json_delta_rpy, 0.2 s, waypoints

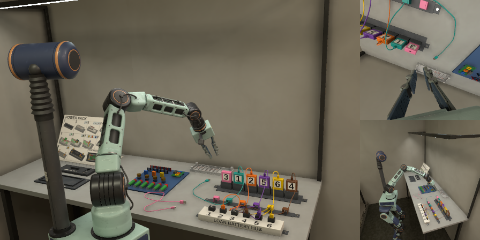R 712 57 1036, 53 2 -85, -61 70 -37, 23. Base. Camera -632 -895 1644, 73 63 -26, 64 -77 -6

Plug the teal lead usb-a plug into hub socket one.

{"arm": {"position": {"x": -5.1, "y": 21.8, "z": -20.0}, "rotation": {"roll": 11.5, "pitch": -2.8, "yaw": -15.9}}, "base": {"forward": -0.2, "left": 0.0, "turn_left": 0.0}}
